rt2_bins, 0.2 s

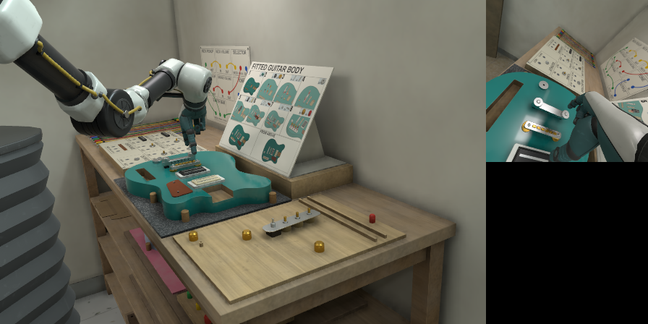R 640 -124 953, 0 0 -100, 77 64 0, 60, tips 15 -4 124, 15 98 126, 6 44 74, -10 40 66, -21 39 60. Base. Camera -420 -752 1272, 87 38 -30, 38 -92 -7

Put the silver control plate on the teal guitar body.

0 111 102 131 128 128 133 136 128 131 124 128 123 124 128 128 128 128 128 128 128 128 128 128 128 128
